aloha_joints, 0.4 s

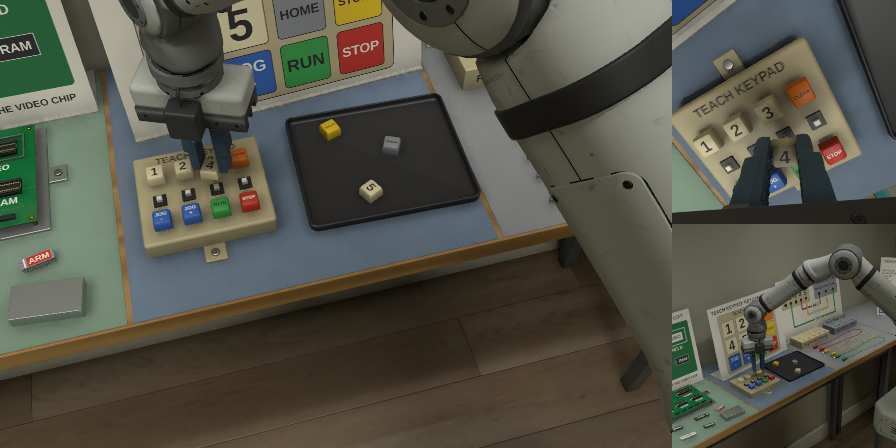R joints -24 45 84 0 51 53, 626 249 72, 0 -1 -100, -48 -88 1, 19. Torso joints 432. Camera 89 281 685, 55 -17 -82, -33 -94 -2
[-0.416, 0.782, 1.470, -0.005, 0.895, 0.922, 0.17, 0.432]

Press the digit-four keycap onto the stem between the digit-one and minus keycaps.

[-0.502, 0.858, 1.338, -0.005, 0.945, 0.608, 0.00, 0.433]
